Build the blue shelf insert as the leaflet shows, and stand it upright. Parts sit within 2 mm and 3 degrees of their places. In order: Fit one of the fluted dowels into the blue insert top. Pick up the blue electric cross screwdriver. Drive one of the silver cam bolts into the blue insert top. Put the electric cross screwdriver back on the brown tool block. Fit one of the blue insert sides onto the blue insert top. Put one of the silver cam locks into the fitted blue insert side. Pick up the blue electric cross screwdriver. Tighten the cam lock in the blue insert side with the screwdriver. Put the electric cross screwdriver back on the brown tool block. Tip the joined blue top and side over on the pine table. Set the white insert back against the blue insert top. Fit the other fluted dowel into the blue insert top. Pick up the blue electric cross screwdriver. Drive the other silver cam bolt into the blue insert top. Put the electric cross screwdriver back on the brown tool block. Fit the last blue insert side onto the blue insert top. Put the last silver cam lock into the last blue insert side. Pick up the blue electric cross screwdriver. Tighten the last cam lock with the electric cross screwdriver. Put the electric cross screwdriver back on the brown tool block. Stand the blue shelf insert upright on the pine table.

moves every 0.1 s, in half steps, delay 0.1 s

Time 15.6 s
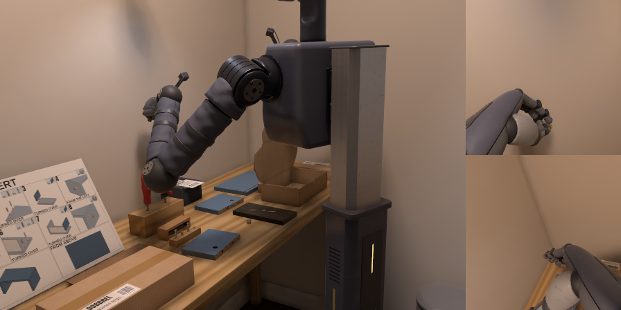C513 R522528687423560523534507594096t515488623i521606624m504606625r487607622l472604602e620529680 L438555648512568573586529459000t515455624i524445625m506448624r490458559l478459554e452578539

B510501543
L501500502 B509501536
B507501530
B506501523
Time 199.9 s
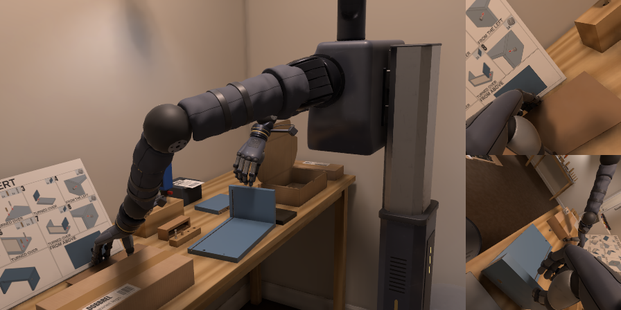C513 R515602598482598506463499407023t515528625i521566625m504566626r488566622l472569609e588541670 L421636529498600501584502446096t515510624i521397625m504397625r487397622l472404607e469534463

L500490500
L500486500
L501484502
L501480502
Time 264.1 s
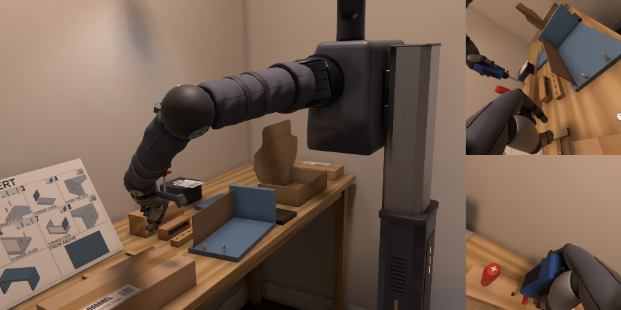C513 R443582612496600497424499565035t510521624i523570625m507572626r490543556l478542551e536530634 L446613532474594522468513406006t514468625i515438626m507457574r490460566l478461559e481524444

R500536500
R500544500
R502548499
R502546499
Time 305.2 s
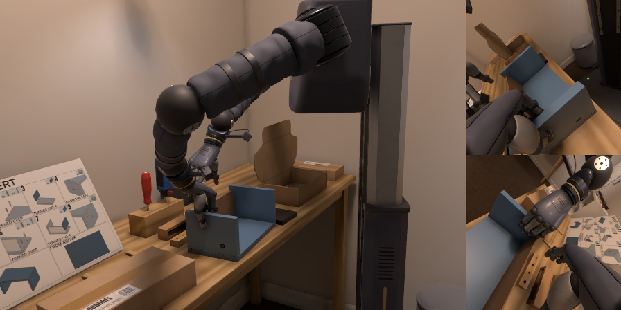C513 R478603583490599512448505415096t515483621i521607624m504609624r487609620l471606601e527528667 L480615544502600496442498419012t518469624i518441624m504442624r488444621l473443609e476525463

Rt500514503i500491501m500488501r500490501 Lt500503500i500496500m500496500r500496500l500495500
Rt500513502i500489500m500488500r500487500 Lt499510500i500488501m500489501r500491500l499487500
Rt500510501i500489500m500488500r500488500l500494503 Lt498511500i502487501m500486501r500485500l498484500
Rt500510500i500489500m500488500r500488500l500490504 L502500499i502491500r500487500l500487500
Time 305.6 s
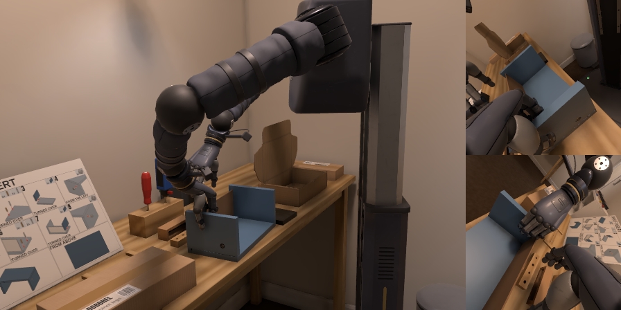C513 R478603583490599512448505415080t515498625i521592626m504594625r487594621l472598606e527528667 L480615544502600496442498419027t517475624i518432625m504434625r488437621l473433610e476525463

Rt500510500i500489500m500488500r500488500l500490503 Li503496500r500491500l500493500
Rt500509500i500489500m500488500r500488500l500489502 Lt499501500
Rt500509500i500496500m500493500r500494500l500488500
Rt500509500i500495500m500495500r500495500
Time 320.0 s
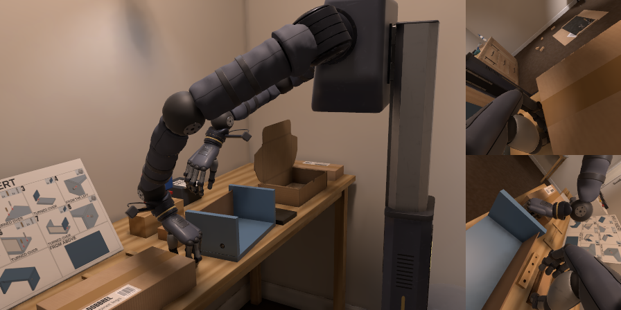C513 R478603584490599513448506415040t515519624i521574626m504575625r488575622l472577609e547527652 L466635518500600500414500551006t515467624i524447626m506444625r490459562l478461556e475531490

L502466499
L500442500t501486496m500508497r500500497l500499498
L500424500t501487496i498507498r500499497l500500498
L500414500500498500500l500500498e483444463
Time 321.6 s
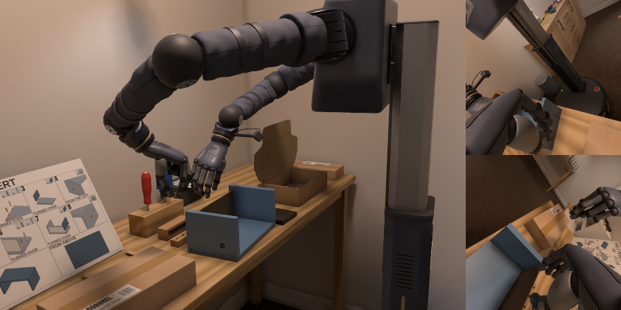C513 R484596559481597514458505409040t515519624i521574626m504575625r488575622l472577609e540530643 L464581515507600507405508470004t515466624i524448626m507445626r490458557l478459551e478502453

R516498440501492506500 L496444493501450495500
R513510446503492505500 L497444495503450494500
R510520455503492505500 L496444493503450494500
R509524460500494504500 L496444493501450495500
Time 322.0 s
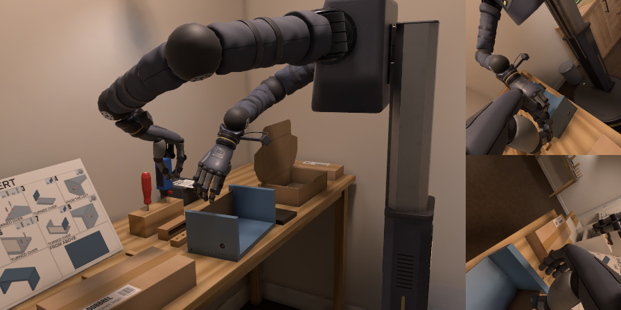C513 R486596547476596514464505407040t515519624i521574626m504575625r488575622l472577609e537533636 L463568514508599511423513437004t515466624i524448626m507445626r490458557l478459551e485499442

R508526463500494504500 L496444493501450495500t500487496i499506498r500499499
R506520471 L496444493503450494500
L496444493503450494500
L499460494502462496500
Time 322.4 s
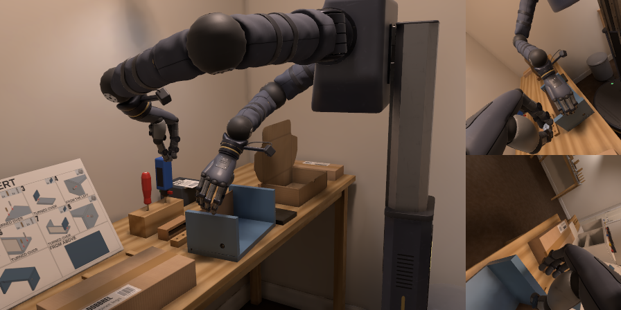C513 R488601540473595514467505406040t515519624i521574626m504575625r488575622l472577609e536538629 L462556512507599515453517414004t515466624i524448626m507445626r490457556l478458551e495495432

R501500502 L499482498
L501496502
hold
R500500500
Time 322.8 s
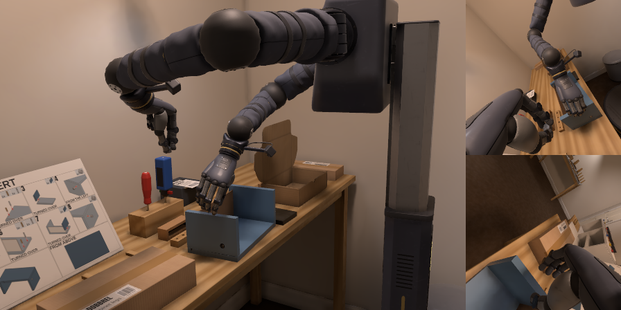C513 R488601540473595514467505406040t515519624i521574626m504575625r488575622l472577609e536538629 L462552512506598517464518409004t515466624i524449626m507445626r490457556l478458551e500495428

hold
hold
L502500499
hold
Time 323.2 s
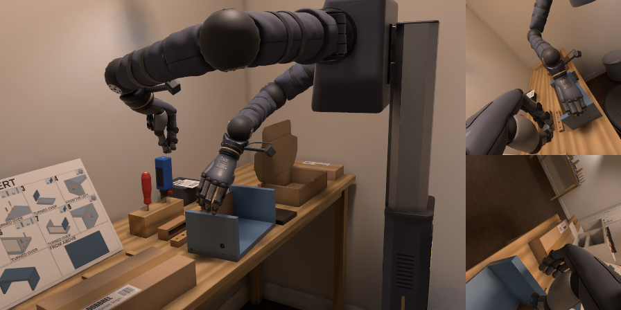C513 R488601540473595514467505406040t515519624i521574626m504575625r488575622l472577609e536538629 L462552512506598517463518409004t515466624i524449626m507445626r490457556l478458551e500495428

hold
R495520503
R490540506
R486548508e501508490
R486544508501500502500
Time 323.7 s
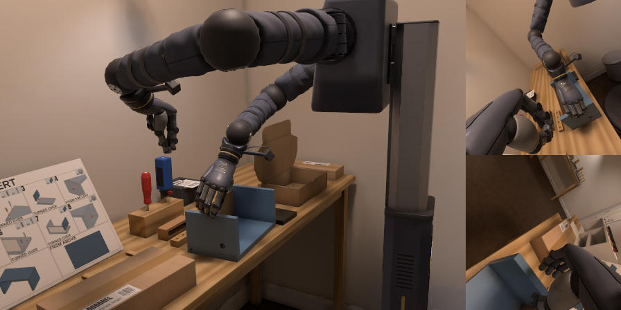C513 R487605540473595514467505406040t515519624i521574626m504575625r488575622l472577609e537540628 L462552512506598517463518409004t515466624i524449626m507445626r490457556l478458551e500495428

R488538507
R493530504
R497516502
hold
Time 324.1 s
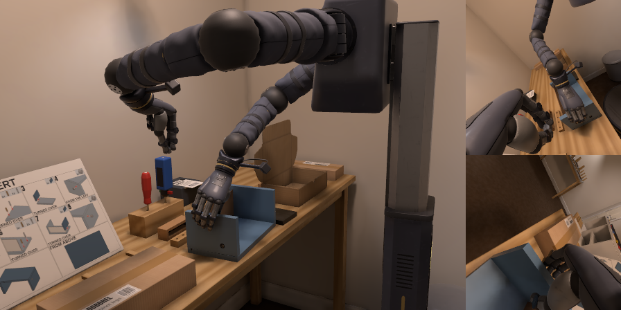C513 R484614541473595514467505406040t515519624i521574626m504575625r488575622l472577609e537541626 L462552512506598517463518409004t515466624i524449626m507445626r490457556l478458551e500494428

hold
hold
Rt500505500i500494500m500495500r500495500l500495500
hold
Ri500494500m500495500r500495500l500495500
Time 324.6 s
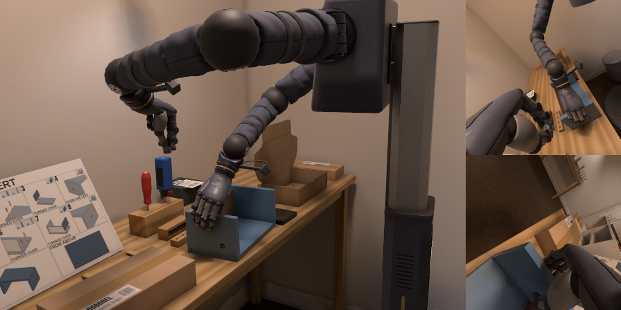C513 R484614542472595514467505406035t515521624i521571626m504572625r488573622l472575609e537542626 L462552512506598517463518409004t515466624i524449626m507445626r490457556l478458551e500494428

Rt500504500i500494500m500495500r500495500l500495500 Li498504498m499509495
Ri500494500m500495500r500495500l500495500
Rt500504500i500494500m500495500r500495500l500495500
Rt500504500i500494500m500495500r500495500l500494500
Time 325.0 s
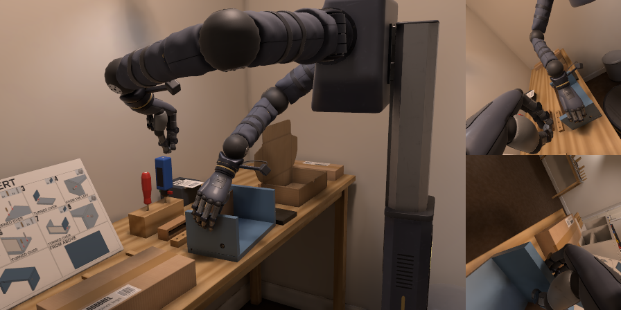C513 R484614542472595514467505406024t515526624i521564626m504566625r488566622l472568609e537542626 L462552512506598517463518409004t515466624i524448625m506445625r490457556l478458551e500494428

Rt500504500i500494500m500495500r500495500l500494500
Rt500504500i500498499m500494500r500495500l501494500
Rt500504500m500494500r500495500l501494500
Rt500504500m500494500r500495500l500494500
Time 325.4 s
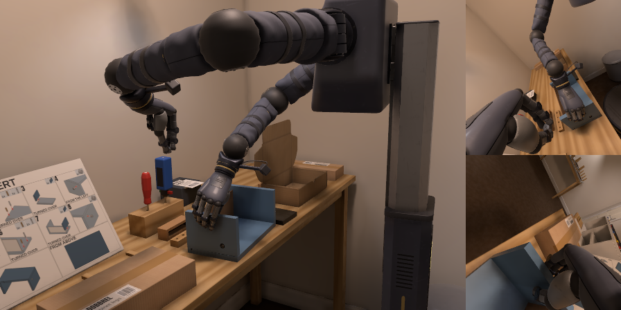C513 R484614541472595514467505406015t515530624i522561626m504559626r488560622l472561609e537542626 L462552512506598517463518409004t515466624i524448625m506445625r490457556l478458551e500494428

Rt500501500i499498500m500499500r500494500l500495500
Rt501515495i499490497m501496497
Rt503530487i499482493m501491495
R499500503t505539480i499477490m501488494r501494497
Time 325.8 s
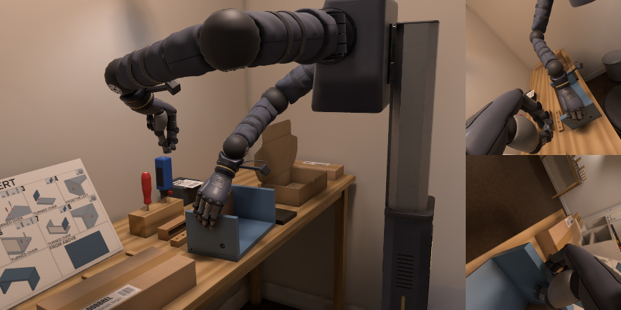C513 R484614541472595514467505406011t516533624i521560626m504558626r487556622l472555609e537542626 L462552512506598517463518409004t515466624i524448625m506445625r490457556l478458551e500494428

Rr501493497
Ri497476490m500487494l500499500
Rm500487494
hold
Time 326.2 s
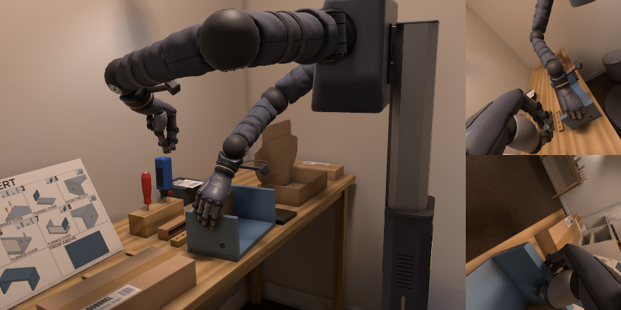C513 R484614542472595514467505406009t517534624i524559626m504557625r488555622l472555609e537542626 L462552512506598517463518409004t515466624i524448625m506445625r490457556l478458551e500494428

hold
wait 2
R502476503491500505500
R501452506483500510500t502538480i495477489m501489494
R498436504477502511500
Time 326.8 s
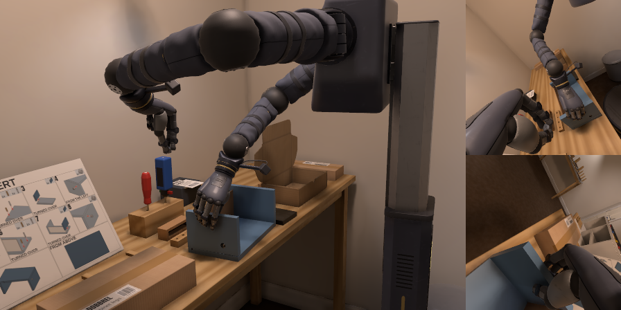C513 R484613542471595513467502406009t517533624i524559626m503556625r488554622l472554609e538542627 L462553512506598517463518409004t515466624i524448625m506445625r490457556l478458551e500495428

R496432500475502512500
R494434497476502514500
R490438492476502514500
R487442486475502512500
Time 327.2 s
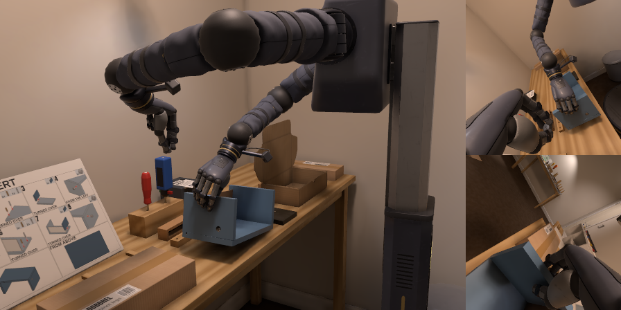C513 R483599542462593496466483407009t517533624i524559626m503556625r488554622l472554609e544542636 L462552512506598517463518409004t515466624i524448625m506445625r490457556l478458551e500494428

R485444486476502514500
R486448487476502514500
R487450489476502514500
R489452490476502514500
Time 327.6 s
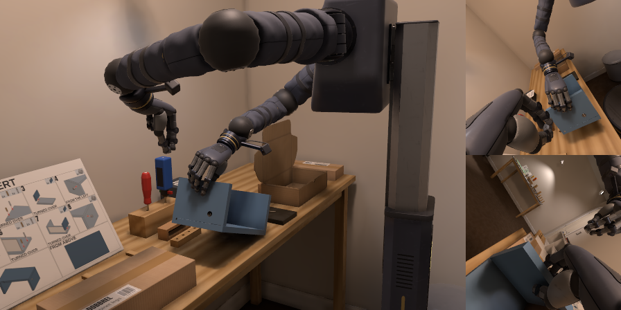C513 R479588539453586481468463413009t517533624i524559626m503556625r488554622l472554609e548545638 L462552512506598517463518409004t515466624i524448625m506445625r490457556l478458551e500494428

R490454492476502514500
R493460495476502514500
R497462499476502514500
R502466508476502514500
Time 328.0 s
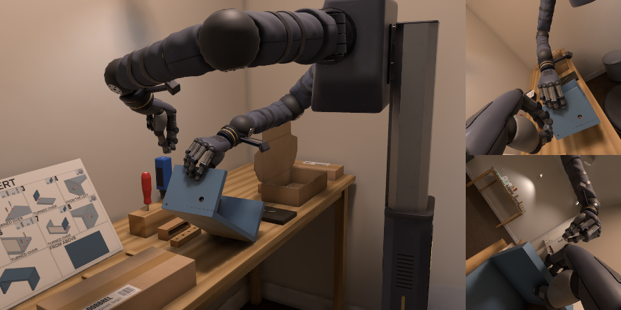C513 R476578536445576466471445422009t517533624i524559626m503556625r488554622l472554609e553549638 L462552512506598517463518409004t515466624i524448625m506445625r490457556l478458551e500494428

R506468515476502514500
R513472522476502514500t500539480i496477489m501490495
R519476528477500516500
R524482537479500515500 Lt499486495i499504499
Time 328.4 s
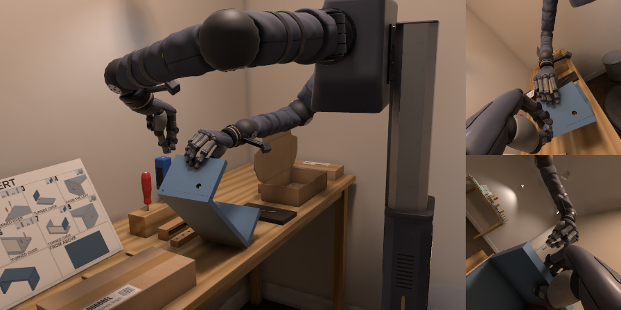C513 R477571539437563455477429434009t517533624i522558626m503556625r488554622l472554609e562555639 L462552512506598517463518409004t515466624i524448625m506445625r490457556l478458551e500494428

R527486542478500513500i501478490m502489495
R531490549478500513500
R534494554478500513500
R535498556478500513500
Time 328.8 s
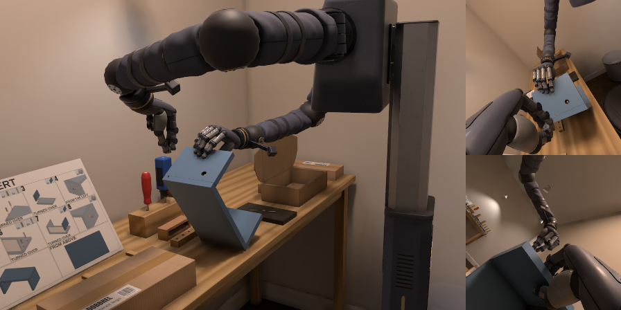C513 R482568547431548446485417446009t518533624i524558626m505556625r488554621l472554609e573556644 L462552512506598517463518409004t515465624i524448626m506445625r490457556l478458551e500494428

R535504556479500512500t498539479i494477489m499490495
R534508559479500512500
R534510559479500512500
R532514558479500512500
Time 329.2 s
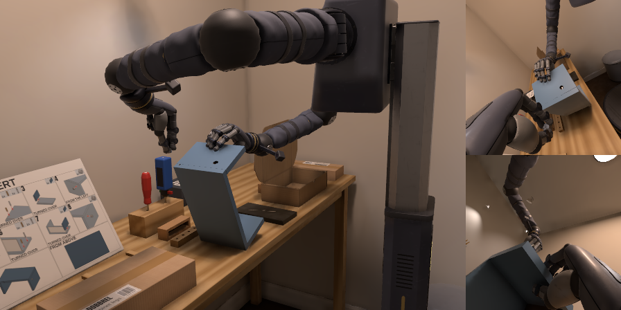C513 R490567559427531439493408461009t517533624i522559626m504557626r487554622l472554609e584556648 L462552512506598517463518409004t515465624i524448626m506445625r490457556l478458551e500494428

R528516556479500512500t500538480i498477489m501489494r501493497
R527520554479500512500
R526522552479500512500
R525524550481502511500
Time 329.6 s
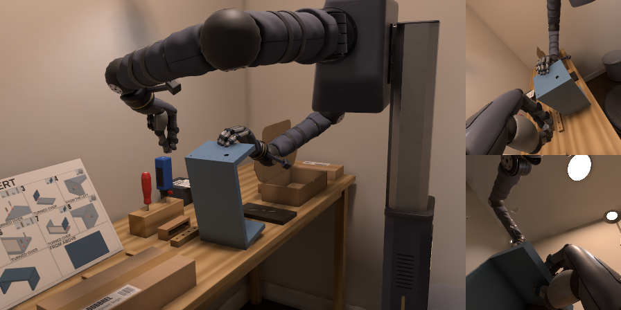C513 R497568571425513435503403476009t517534624i522559626m504557625r487554622l472554609e591556649 L462552512506598517463518409004t515465624i524448626m506445625r490457556l478458551e500494428

R521524543482502508500
R512518525489500504500
Rt499538480
hold
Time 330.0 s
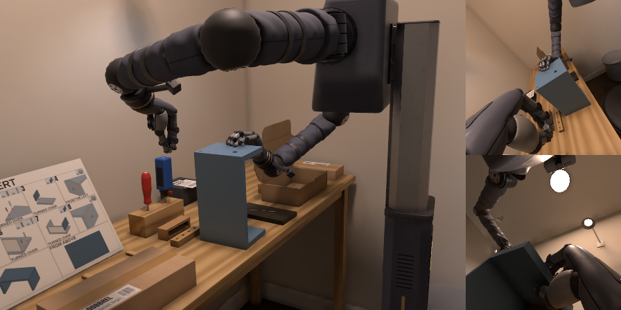C513 R502571580424499435511401489009t517534624i522559626m504557625r487555622l472554609e594557648 L462552512506598517463518409004t515465624i524448626m506445625r490457556l478458551e500494428

hold
hold
R496506500 L520502526496494500500
L537504552494490501500
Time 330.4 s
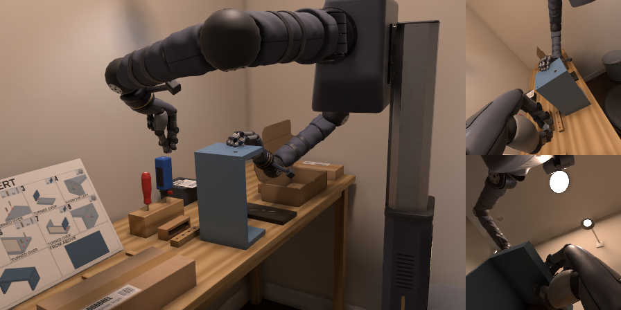C513 R502571580424499435511401489009t517534624i522559626m504557625r487555622l472554609e594557648 L462552512506598517463518409004t515465624i524448626m506445625r490457556l478458551e500494428

R497506502 L546504563494490501500e488496507
R495504503t498537480r502492496 L546504563494490501500e483494510
R494504501 L545504562494490501500e479496515
R494504501 L546504559494488501500e475496517
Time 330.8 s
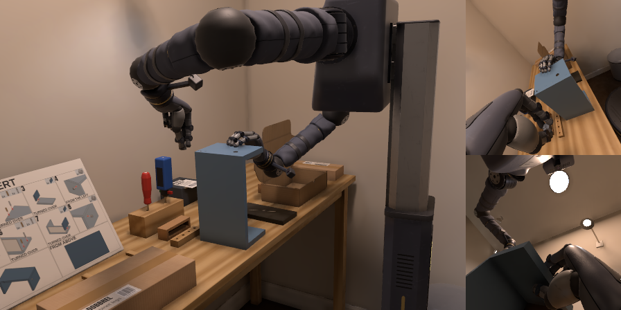C513 R503571581424499435511401489009t517533624i522559626m504557625r488554622l472554609e594557648 L471553524504599512470513405004t515465624i524448626m506445625r490457556l478458551e498494429

Rr501493497 L547504561494488501500
R497502502 L545504562494490501500
L545504562494490501500
L545504562494488501500
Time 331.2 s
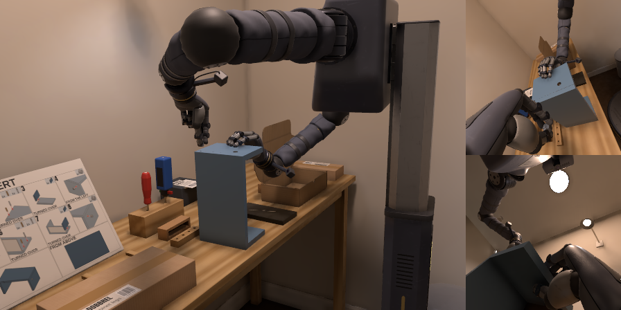C513 R502571581424499435511401489009t517533624i522559626m504557625r488554622l472554609e594557648 L481554536502600507478507403004t515465624i524448626m506445625r490457556l478458551e491493435

R496502500 L545504562496488500500
L545504562496490500500e450490566
L545506557494490501500
L541508555494490501500
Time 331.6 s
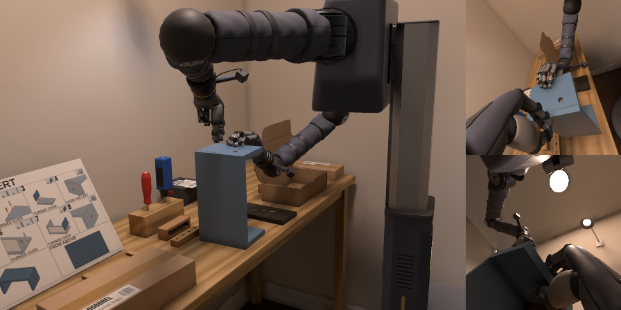C513 R502571581424499435510401489009t517533624i522559626m504557625r488554622l472554609e594557648 L492555550501600503485503401004t515465624i524448626m506445625r490457556l478458551e481492447

L533512545
Rt497538480 L525514534500496500500
L519516524
L517516520
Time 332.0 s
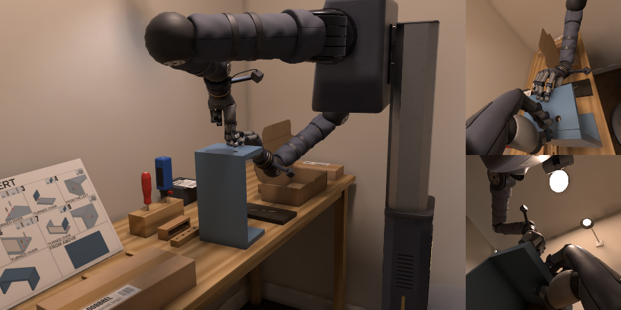C513 R502571581424499435510401489009t517533624i522559626m504557625r488555622l472554609e594557649 L499558560500600500490500400004t515465624i524448626m506445625r490457556l478458551e473493460

L514516520
L513514518
L507508512
L502504503t500487496
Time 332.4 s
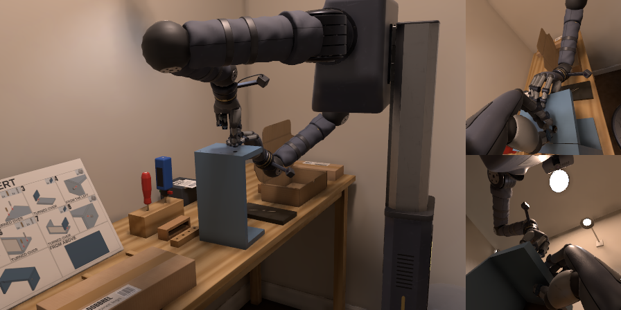C513 R502571581424500435510401489009t517533624i522559626m504557625r488555622l472554609e594557649 L503561564500600500490500400004t515465624i524448626m506445625r490457556l478458551e471496466

R497502499
hold
hold
hold
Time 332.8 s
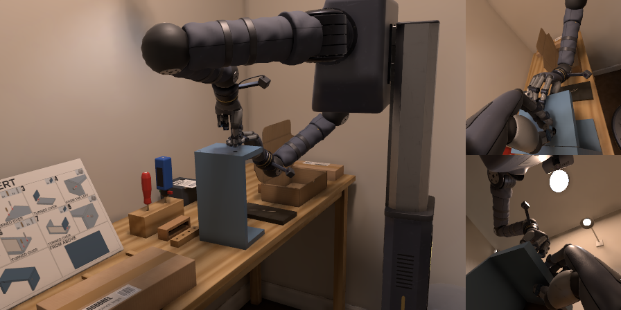C513 R502571581424500435510401489009t517533624i522559626m504557625r488555622l472554609e594557649 L503561564500600500490500400004t515465624i524448626m506445625r490457556l478458551e471497467

L497500502
hold
hold
hold
Rt496537480 L497504499
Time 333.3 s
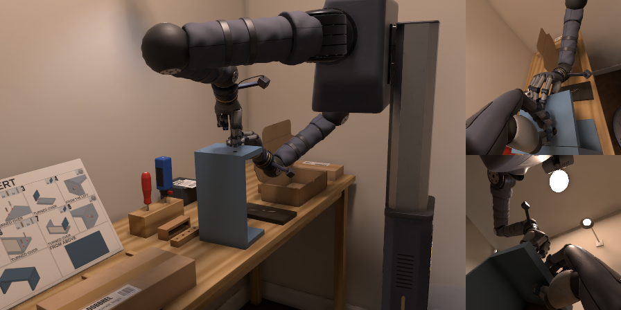C513 R502571581424500435510401489009t517533624i522559626m504557625r488555622l472554609e594557649 L503561564500600500490500400004t515465624i524448626m506445625r490457556l478458551e471497467

L498508497
L498510497
L498510497
L497510499
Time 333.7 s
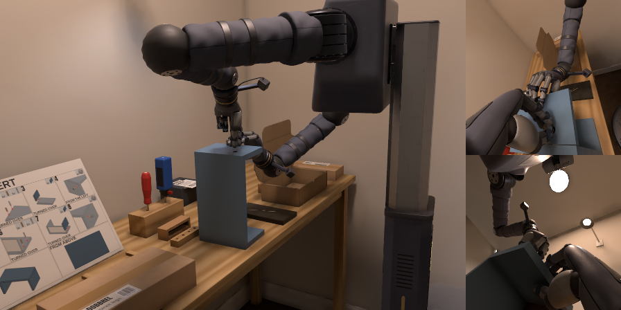C513 R502571581424500435510401489009t516533624i522559626m504557625r488555622l472554609e594557649 L502563564500600500490500400004t515465624i524448626m506445625r490457556l478458551e471497467

L500508500
L500504500
hold
hold
L500504500
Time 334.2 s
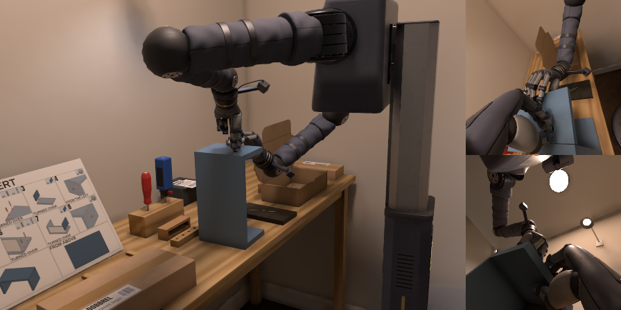C513 R502571581424500435510401489009t516533624i522559626m504557625r488554622l472554609e594557649 L502564564500600500490500400004t515465624i524448626m506445625r490457556l478458551e471498467

L500506500
L498506501
L498506501
L500508500
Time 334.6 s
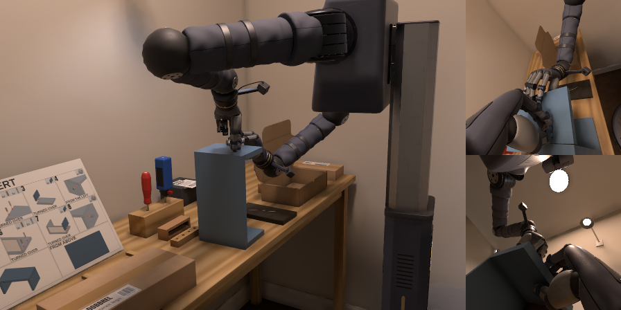C513 R502571581424500435510401489009t516533624i522559626m504557625r488554622l472554609e594557649 L502565564500600500491500400004t515465624i524448626m506445625r490457556l478458551e471499467

L500508500
L500504500
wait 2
Lt500490497i499503499m499506497
L500502500t500493498i499502499m500505498
Lt500494498m500504498r500500501l500500501
Lt500496499i500501500m500503499r500501502
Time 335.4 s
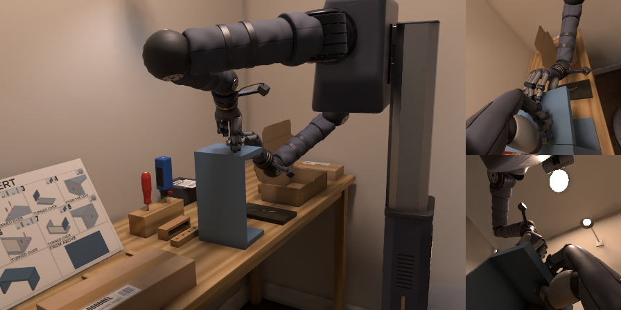C513 R502571581424500435510401489009t516533624i522559625m504557625r488554622l472554609e594557649 L503566564500600500490500400005t515466624i524448626m506445625r490457556l478458551e471500467

Lt499496499r500501503l501501502
Lt499497499m500502499r500501503l501501503
Lr500501503l501501503
Lt500497499i500500499r500501503l500501503
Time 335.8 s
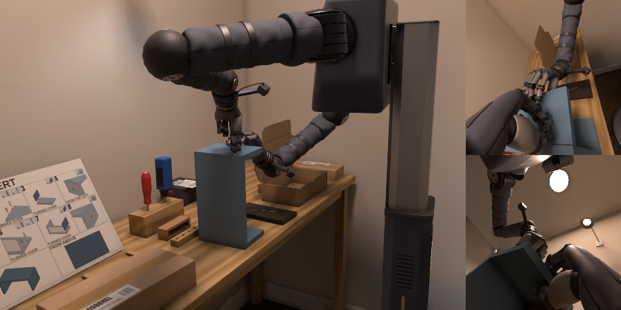C513 R502571581424500435510401489009t516533624i522559625m504557625r488554622l472554609e594557649 L503566564500600500490500400006t515467624i524448626m506445625r490458559l479460554e471500467

Lt500498500m500501500
L499500498t500499500i499500500r500500499l500500499
Lt500501500i500500501m500499500
Lt500502500i500499501m500498500
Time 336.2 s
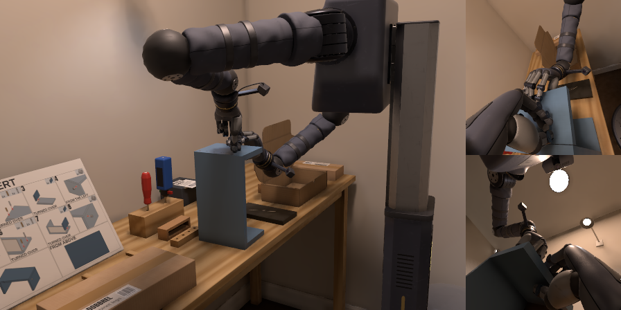C513 R502571581424500435510401489009t516533624i522559625m504557625r488554622l472554609e594557649 L502566564500600500490500400007t515468625i524447626m506444626r490459561l478460555e471500467

Lt500504500i500497500m500497500
Lt500505500i500496500m500496500
Lt500508500i501482500m500489500r500500502l500500502
Lt500504500i500480498m500491500r500501504l501501504
